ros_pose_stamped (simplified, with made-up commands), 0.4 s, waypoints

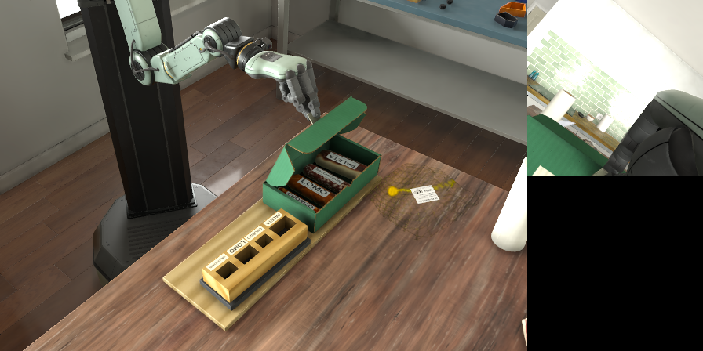R 590 351 211, 53 36 -76, 63 43 64, 0, tips 20 46 149, 22 61 150, 8 52 78, -14 50 69. Base. Camera 1450 14 843, -72 19 -67, 26 97 0
pose: {position: {x: 0.5902, y: 0.3506, z: 0.2111}, orientation: {x: 0.441, y: 0.829, z: 0.303, w: 0.161}}
gripper: {position: 0.0000}
thumb: {thumb_x: 0.0197, thumb_y: 0.0458, thumb_z: 0.1486}
index: {index_x: 0.0225, index_y: 0.0610, index_z: 0.1500}
middle: {middle_x: 0.0081, middle_y: 0.0519, middle_z: 0.0775}
ring: {ring_x: -0.0138, ring_y: 0.0502, ring_z: 0.0688}
base: {forward: 0.0000, left: 0.0000, turn_left: 0.000}

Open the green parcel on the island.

pose: {position: {x: 0.5404, y: 0.3174, z: 0.2124}, orientation: {x: 0.418, y: 0.782, z: 0.409, w: 0.217}}
thumb: {thumb_x: 0.0209, thumb_y: 0.0617, thumb_z: 0.1429}
index: {index_x: 0.0253, index_y: 0.0447, index_z: 0.1437}
middle: {middle_x: 0.0081, middle_y: 0.0546, middle_z: 0.0759}
ring: {ring_x: -0.0138, ring_y: 0.0513, ring_z: 0.0676}
